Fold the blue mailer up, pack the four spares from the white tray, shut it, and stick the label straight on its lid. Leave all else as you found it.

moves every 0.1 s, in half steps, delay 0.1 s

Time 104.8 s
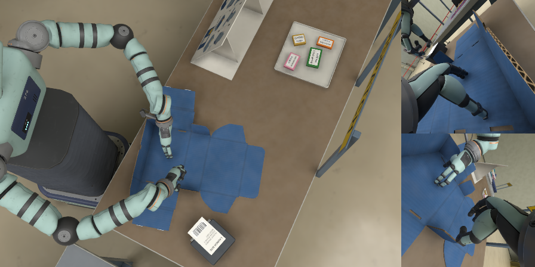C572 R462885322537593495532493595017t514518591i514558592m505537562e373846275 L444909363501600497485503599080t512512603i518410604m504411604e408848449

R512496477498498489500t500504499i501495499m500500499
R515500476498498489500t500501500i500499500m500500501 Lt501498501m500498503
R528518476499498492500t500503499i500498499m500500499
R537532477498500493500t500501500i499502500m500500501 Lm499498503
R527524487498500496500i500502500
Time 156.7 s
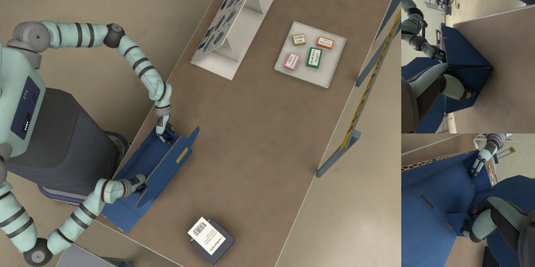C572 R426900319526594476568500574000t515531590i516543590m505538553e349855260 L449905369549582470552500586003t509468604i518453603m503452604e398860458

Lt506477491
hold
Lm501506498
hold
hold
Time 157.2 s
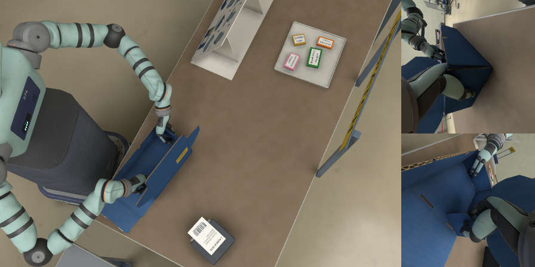C572 R426900319526594476567500574000t515531590i516543590m505538553e349855260 L449905369549582471552500586003t508469605i518453603m504452604e398860457

hold
hold
hold
hold
hold
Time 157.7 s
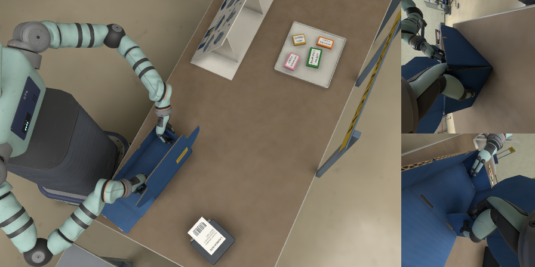C572 R426900319526594476567500574000t515531590i516543590m505538553e349855260 L449905369549582471551500586003t508469605i518453603m504452604e398860457

Rt501518488i503486488
hold
Lt503488496i500504499m500503499
L504524498t501500500i500501500m500501500
L506526499t500501500i500499500m500499500
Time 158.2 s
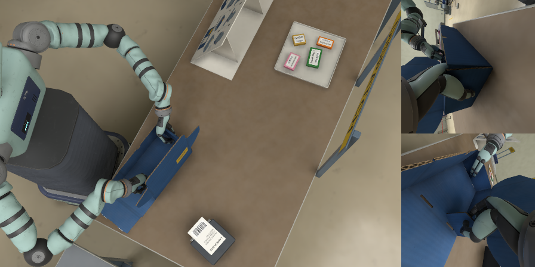C572 R426900319525594476568500574000t515532591i516543590m505538553e349855260 L449905369549582471552500586005t508470605i518453603m504452605e398860457

L506524499t500501500i500498500m500498500
Lt500499500i500499500m500499500
L506524502t501499500i500499500m500499500
L506526502497502498500t501504499i500494500m500495500
Lt504508499i500491501m500494500
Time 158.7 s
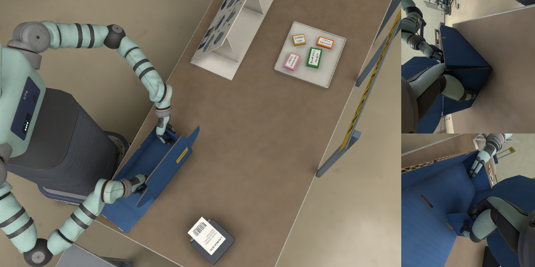C572 R426900318526594476568500574000t515532591i516543590m505538553e349855260 L449906369548583472552499586010t508473605i518451603m504449605e398860457

Lt505508499
L508524503t505506499i500497502m499497501
L508516503t504505499i500498501m499497501
L505502504
L504490505t502504500i500497500m500497500
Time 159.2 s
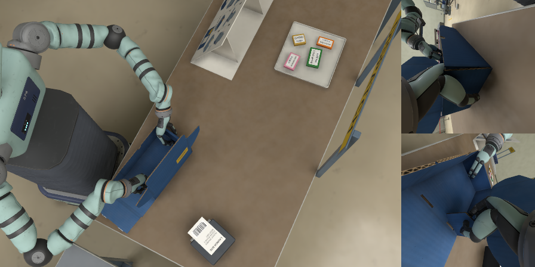C572 R426900318525594476568500574000t515532590i516543590m505538553e349855260 L449906369548583472552499586027t514482603i518443605m503443605e398860457

L504478505t500501501
L503476500t498499501
L507484490t498497501
L508492489
L505496494
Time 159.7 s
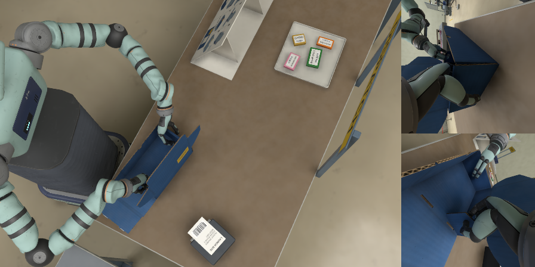C572 R427900318525594476568500574000t515532590i516543590m505538553e349855259 L451902368549582470552500585028t513482605i518440605m503441605e399859457

L500498500
hold
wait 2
Lt500497500i500503500m500502500
L499498502t500496500i499502500m500501500
Lt500490498i499506499m500504499
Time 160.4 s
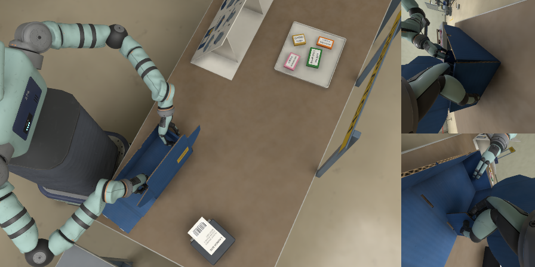C572 R427900318525594476567500574000t515532590i516543590m505538553e349855259 L452902368549582470552500585025t513480605i518441605m503442605e399859456

Lt500497500i500502500m500501500
L500498500i500502500m500502500
Lt500501500
L499498502t500492498i500505499m500503499
Lt500499500i500501500m500501500
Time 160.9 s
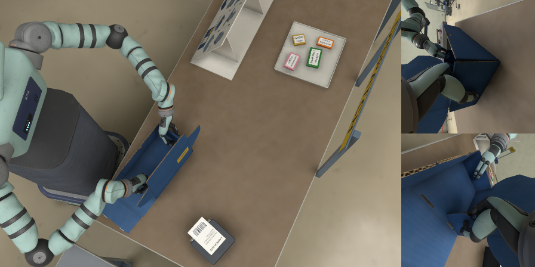C572 R426900318525594476567500574000t515532590i516543590m505538553e349855259 L452902368549582470552500585018t513475604i518445605m503444605e399859456

Lt500494498i500504499m500502499
L499496502t501490497i500506498m500504499
Lt502483494i500511496m500506498
L500498500
Lm500504499
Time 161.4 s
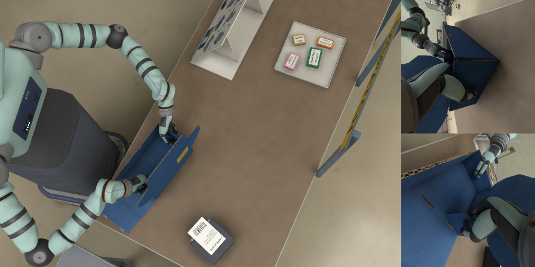C572 R427900319525594476567500574000t515532590i516543590m505538553e349855259 L452902368549582470552500585005t514468603i518451604m503449604e399859456

Li499509497
L499496502t501486495
Lt501486494m500504498
R502498501500498500500 L500498503t501485494i499510497m500505498
R515500503500490500500 L497498510500492500500
R528500506500482500500 L494496518500482500500
R534498508500478500500 L493498522500478500500
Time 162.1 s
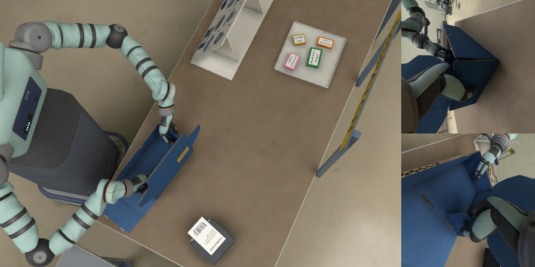C572 R429900319526594478564500577000t515532590i516543590m505538553e351854260 L452902370550582472549500587005t513467603i517451604m503449604e398859459

R534500508500476500500 L493498522500478500500
R536498509500476500500 L493498522500478500500
R535498510500478500500 L492496521500478500500
R533498512501478498500 L493498520500478500500
R532498511501478498500 L491498519500478500500
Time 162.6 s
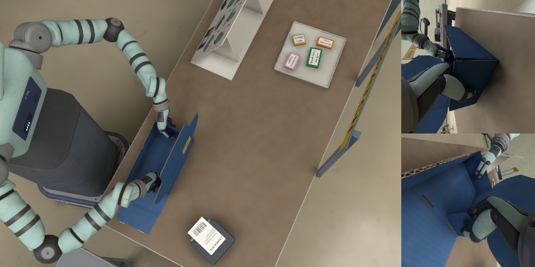C572 R439900321530594484546501589000t515532590i516543590m505538553e360850263 L451902376554582483529500596005t513467603i517451605m503449604e394860465

R532498511500478500500 L490496517501478498500
R532498511500480500500 L493498517501478498500
R519498509500488500500 L496506509503488500500
L496514502506496499500
R499498502 L497522500507500498500
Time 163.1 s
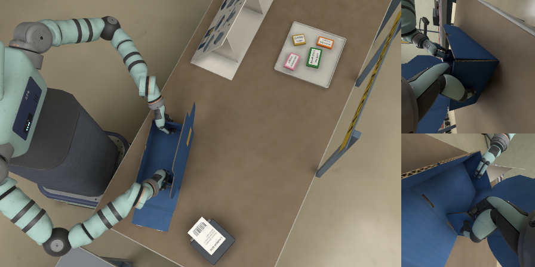C572 R446900324532594489531501595000t515532590i516543590m505538553e366848268 L450903380557582493513499599005t512467603i517451604m503449604e391863467

R499498502501502498500t501514491i502488491 L497526500508500499500
R500498497498512496500t500505497i500496497 L499522502i500511496
R500496493498520493500t500499500i500501500
R501496491499514494500 Lt507485494m501505499
R503496492500502497500
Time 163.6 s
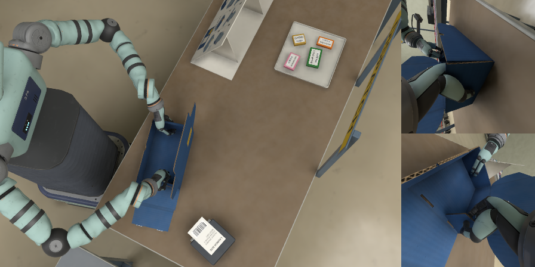C572 R446900323535593485540500592000t514531590i516544590m505538553e364849267 L449905380558581497513495599004t509467603i517451604m503449604e391863466

R502494494498494499500t500499500i500501500
R501490496500492500500t500497500i500503500 Lt505485494i500510496
R500484497500492500500t500491500i499511501m500499503
R500478497500494500500t500498500i499505501m500499505
R500468497500494500500t500495500i499508501m500498506
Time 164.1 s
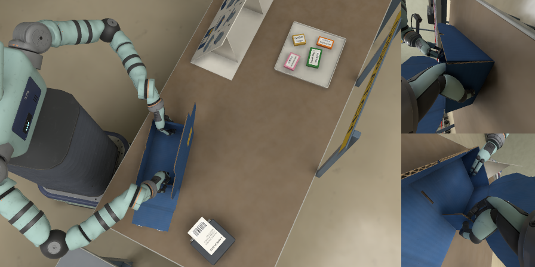C572 R446897321536592486535500594006t514525591i516550591m505537554e364847265 L449905380558581497513495599004t510467603i518451604m504450604e391863466

R498458499500494500500i499504500m500499506
R500454500500496500500t499492501i498509500
R500456500500496500500t500494500i499506500m500501503
R500472500
R500490500t500499499m500500501
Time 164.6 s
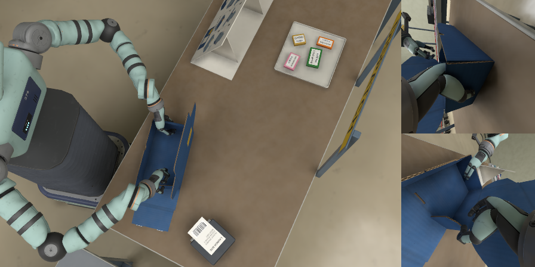C572 R446887321537592488531500595017t514519591i514560591m505537562e365842263 L449905380558581497513495599004t510467603i518451604m504450604e391863466

hold
hold
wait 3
R502498501
hold
hold
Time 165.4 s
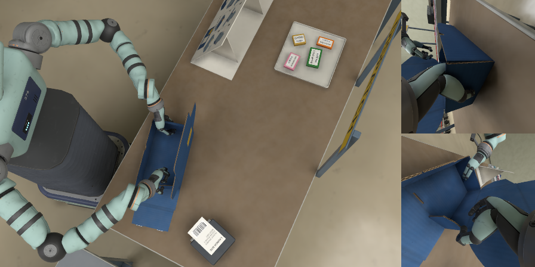C572 R446887321537592488531500595018t514518590i514560591m505536562e365842263 L449905380558581497513495599004t510467603i518451604m504450604e391863466

hold
R483500500508514503500t500499500i500501500
R467502498514528505500t499498500i499502500
R460502498516534505500
R461502496516534505500t500497500i500503500
R462502497518532506500i500502500
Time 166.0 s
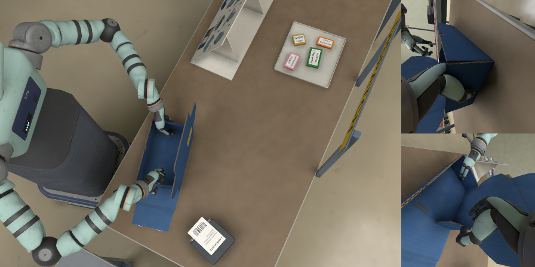C572 R439888320532594490550492586020t513517590i514562591m505536562e357844258 L449905380558581497513495599004t510467603i518451604m504450604e391863466

R461504499518532506500t500498500i500502500
R462504497515532506500
R462504497515532506500t500498500i500502500
R462502497518534506500
R461502496518534506500t499498500i499502500
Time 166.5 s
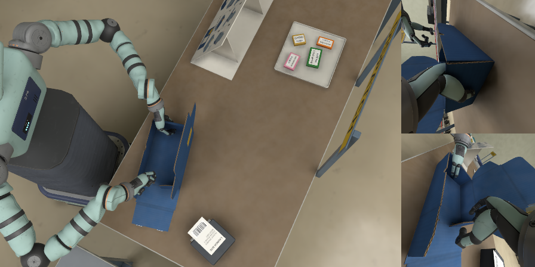C572 R428889319525597497574483565024t514514590i514565592m505536562e346850255 L449905380558581497513495599004t510467603i518451604m504450604e391863466

R461504496515532506500
R462506497515532506500t499498500i499502500
R465514497515532506500
R470528498514528505500i500501500
R483550500508516503500
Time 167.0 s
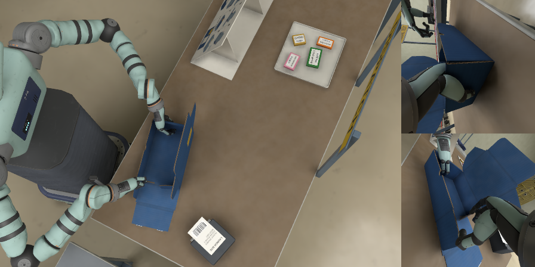C572 R418892318520598506591479535028t513512590i513567592m505536562e335859256 L449905380558581497513495599004t510467603i518451604m504450604e391863466

R500562500
R522544494500494500500
R539518491498488499500
R547504497498480499500 Lt506484494
R549500504500472500500m500500502
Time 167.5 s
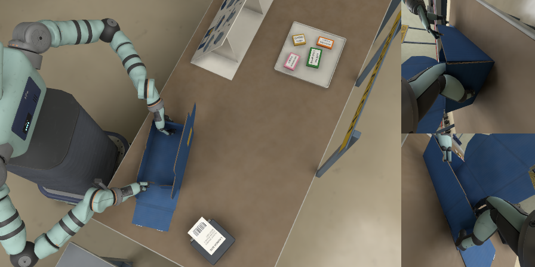C572 R422903317519598508591479537028t513511590i513567592m505536560e338860258 L449905380558581497512495599004t510467603i518451604m504450604e391863466

R548496513500466500500
R545494520500466500500
R540494529500466500500
R533494539500466500500
R527496547500468500500t501500500
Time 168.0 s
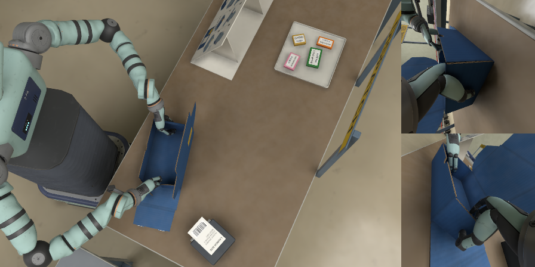C572 R434902322516598513575479563028t512511590i513567592m505536562e355849259 L449905380558581497512495599004t510468603i518452604m504450604e391863466

R519498551500468500500m500501501
R509498556499466502500
R499498556500466500500
R487498555500466500500
R478498553502468501500
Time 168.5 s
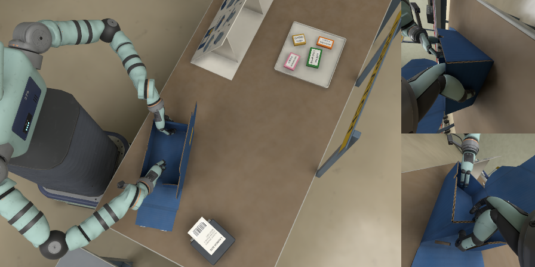C572 R437902336511598518551479584030t512510591i513567592m505537563e365850268 L449905380558581497512495599004t510468603i518452604m504451604e391863466

R473500547502472501500m500499499
R474498536500476500500t501501500
R483498520500484500500
R495498504500498500500
R513494482500516500500
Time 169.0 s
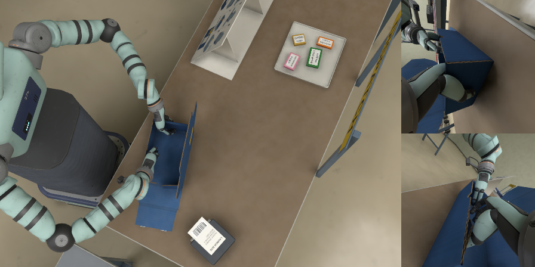C572 R432902345507598520532479592028t513511591i513567592m505536562e367851271 L449905380558581497512495599004t510468603i518452604m504451604e391863466

R526488462500528500500
R525478449500534500500t500500499
R517468446500534500500
R508456441500534500500
R498452434499532502500t500499500
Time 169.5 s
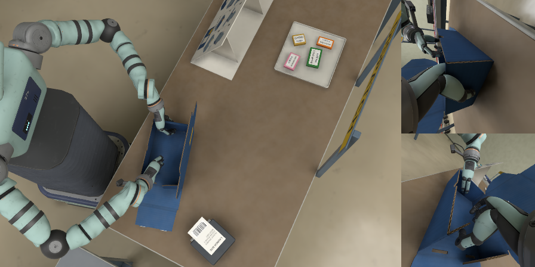C572 R437897333512598517556479580028t513512590i513567592m505536562e362845262 L449905380558581497512495599004t510468603i518452604m504451604e391863466

R493468421498524503500
R492488410495516504500
R492502405494510505500
R494508404495508506500
R492510405495508506500
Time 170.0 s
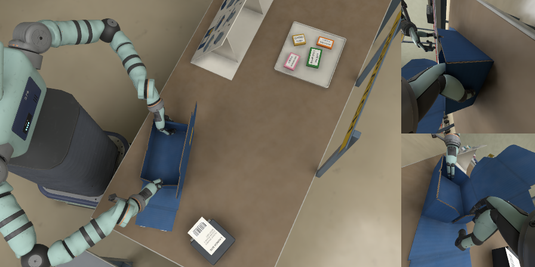C572 R435892309512599511570484569029t513511590i513567592m505536562e352837252 L449905380558581497512495599004t510468603i518452604m504451604e391863466

R493516408492508507500
R493532425
R493550445496502502500
R496562462
R495564476
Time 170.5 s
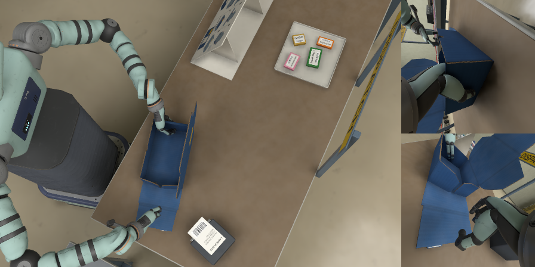C572 R433902288508599507574489566029t513511590i513567592m505536562e346841251 L449905380558581497512495599004t510468603i518452604m504451604e391863466

R497552488
R500534497 Lt506482493i499508497
R499516502
hold
hold
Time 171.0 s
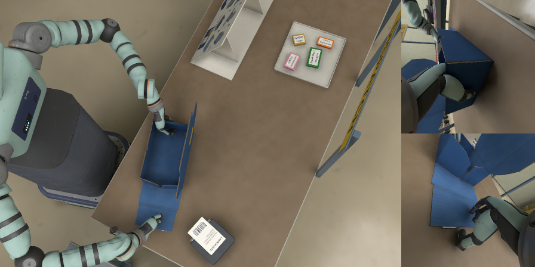C572 R432912286508599507574489566028t513511590i513567592m505536562e346846253 L449905380558581497512495599004t510468603i517451604m504450604e391863466

hold
R500460503t500499500e502470487
R500418503
R499400502 L499510502t505484494i500509497
R498404506500502500500
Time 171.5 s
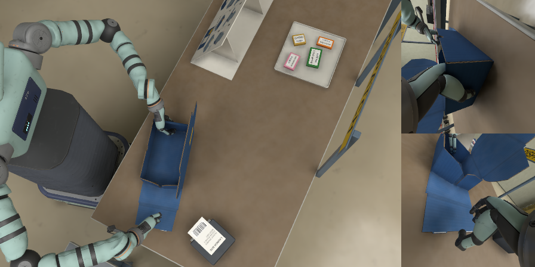C572 R432898286508599507574490566029t513511590i513567592m505536562e345837249 L449905380558581497512495599004t510468603i517452604m504451604e391864466

R488428526501508498500
R475456551502516497500
R465484571504524495500
R460502585506526495500
R458510591508528493500
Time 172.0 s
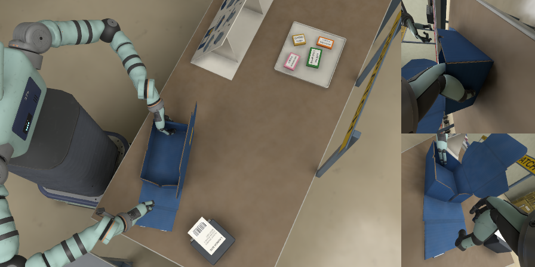C572 R425889300513599507584486553029t513511591i513567592m505536562e342830246 L449905380558581497512495599004t510468603i517452604m504451604e391864466

R461512588506528492500
R470522572505524494500 L499510502500502500500
R479534552504518495500
R492550529502510497500
R504558508
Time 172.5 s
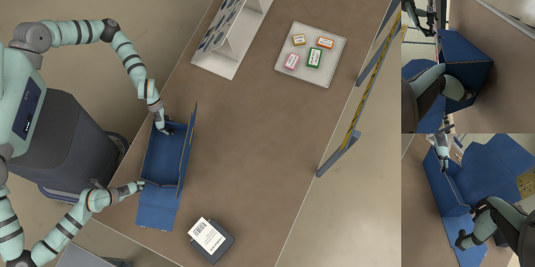C572 R419897317520598508591479535029t513511591i513567592m505536562e339849252 L449905380558581497512495599004t510468603i517452604m504451604e391864466

R521540495500496500500
R539516491500488500500
R547502497500480500500
R548496505500472500500
R545492516500468500500
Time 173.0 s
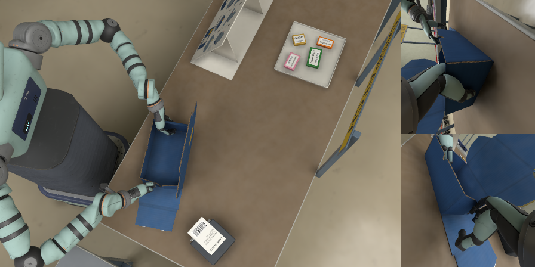C572 R428903317518598511585479548029t513511591i513567592m505536562e348846254 L449905380558581497512495599004t510469603i517452604m504451604e391864466

R542492523500466500500
R536494532500466500500
R532494538500468500500
R525494543498468499500
R515496551498466499500
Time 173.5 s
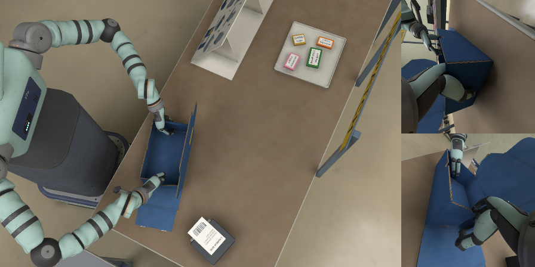C572 R438902326514598515566479572029t513511591i513567592m505536562e366834261 L449905380558581497512495599004t510468603i517452604m504451604e391864466

R504498555500466500500
R496498556500466500500
R483498554500466500500
R475498551500468500500
R474500543500470500500
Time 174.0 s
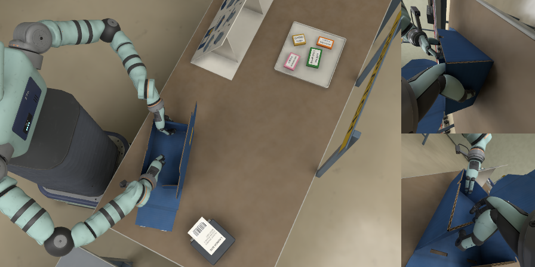C572 R436902341509598519540479589029t513511591i513567592m505536562e371841268 L449905380558581497512495599004t510468603i517452604m504451604e391864466

R474500533502476501500t500501500
R481498519502486501500
R495498504500498500500
R514494481500514500500
R528486461500528500500
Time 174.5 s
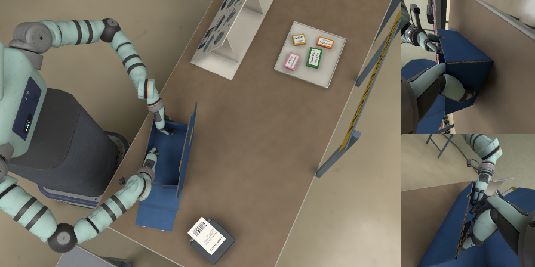C572 R434902343507598520533479592028t512512591i513567592m505536562e371843269 L449905380558581497512495599004t510468603i517452604m504451604e391864466

R525476452500534500500
R519468447500534500500e489450467
R509458440499534502500e486436462
R501452434499534502500t500499500
R495466422496524502500
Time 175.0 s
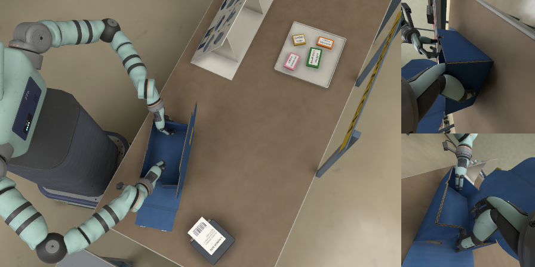C572 R438893327513598516561479577028t513511591i513567592m505536562e366828260 L449905380558581497512495599004t510468603i517452604m504451604e391864466

R494488409495516504500
R496504403494510505500
R498510404494508505500
R498512404494508505500
R497516409494506505500
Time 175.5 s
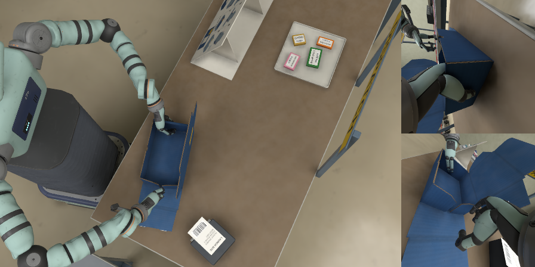C572 R437893301510599510570486570029t513511591i513567592m505536562e356827252 L449905380558581497512495599004t510469603i517452604m504451604e391864466

R497532426496504505500
R496550445498504503500
R496562462e497536508
R496564475
R497550488
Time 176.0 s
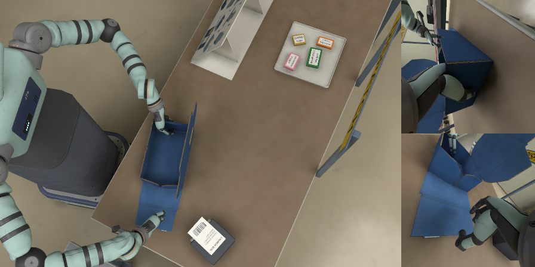C572 R436908286507599508572489569029t513511591i513567592m505536562e353836252 L449905380558581497512495599004t510469603i517452604m504451604e391863466

R500534497
R500516500
hold
hold
R502500511
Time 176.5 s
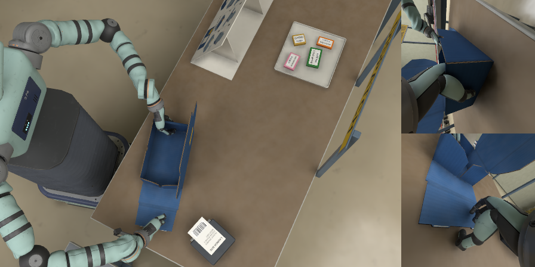C572 R436912285508599507572489569028t513511590i513567592m505536562e353839254 L449905380558581497512495599004t510469603i517452604m504451604e391863466

R503500517
R503500517
R503500517
R502500514t502501500
R502500511
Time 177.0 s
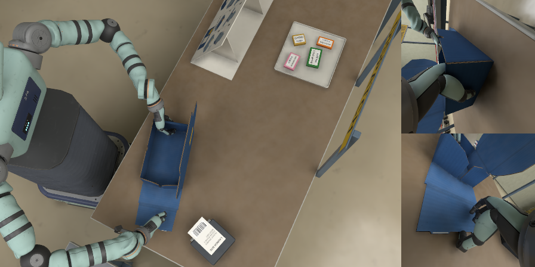C572 R436912288508599507572490569030t510509591i513567592m505536562e354839254 L449905380558581497512495599004t510469603i517452604m504451604e391863466

R503498510t504502500
R503494510 Lt505482493m500502499
R502488511t505503499
R502482511t504503499
R501476513t505504498
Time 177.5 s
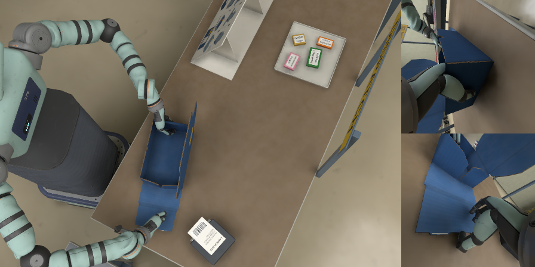C572 R436910288508599507572490569030t511509592i513567592m505536562e354838254 L449905380558581497512495599004t510469603i517452604m504451604e391863466

R501474516
R503472517t506505498
R503470522
R504470525501502498500t506505497
R506470529504502498500
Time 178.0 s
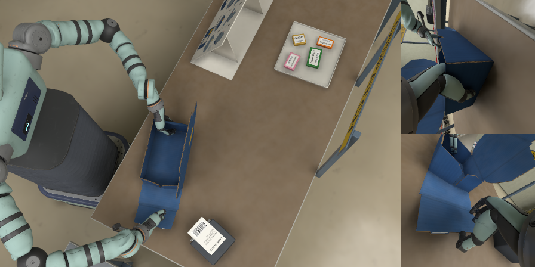C572 R436903289508599507572489569030t511510591i513567592m505536562e353833252 L449905380558581497512494599004t510469603i517452604m504451604e391863466

R506472532506500495500t507505497
R505480531508500493500t507505497
R501500516509502491500
R498518499511502491500
R497526490511500491500t505501499
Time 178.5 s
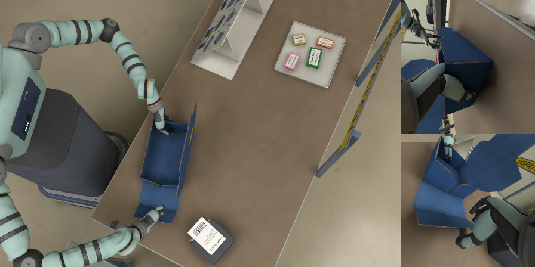C572 R437899291514598513571481568025t514515589i513567592m505536562e351834251 L449905380558581497512495599004t510469603i517452604m504451604e391863466

R497528488510500490500
R497520490510502490500t504499500e482532501
R497514490509502491500t503498500
R496526492
R496542495t501497500
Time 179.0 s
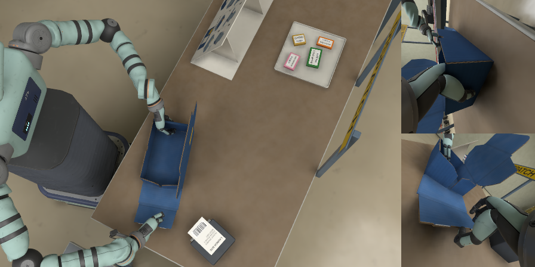C572 R436906287521596520569471567026t517513590i513567592m505536562e346843252 L449905380558582497512495599004t510469603i517452604m504451604e391864466

R498530499t499497500
hold
Rt497498500
Rt497499500
hold
